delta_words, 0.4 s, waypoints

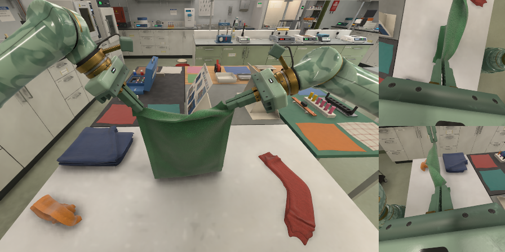R 116 213 371, -87 49 9, 0 -19 98, 3. L -143 216 366, 46 87 16, 0 18 -98, 4. Base. Head 0 38. Camera 1438, 0 62 79, 100 0 0

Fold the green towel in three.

R down 29 near 30 tipnear 4 close 3 L down 29 near 29 tipnear 4 close 4 B500500500 E500501
